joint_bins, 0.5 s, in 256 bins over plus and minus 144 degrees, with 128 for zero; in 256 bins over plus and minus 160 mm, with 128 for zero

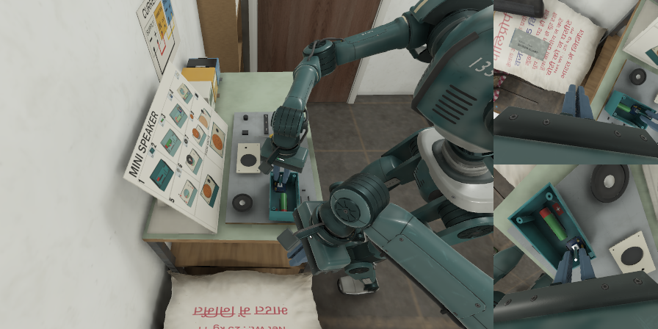R joints 72 1 -81 76 -110 94 4, 454 64 888, 0 -1 -100, 93 -36 0, 15. L joints 75 71 -73 120 -109 85 61, 445 320 977, 31 7 -95, 23 -97 1, 4. Torso joints 399. Base. Camera 517 496 1489, 5 -62 -78, -100 -4 -3

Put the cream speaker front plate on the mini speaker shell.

130 137 129 134 126 124 116 168 127 127 128 119 127 126 124 16 128 128 128 128
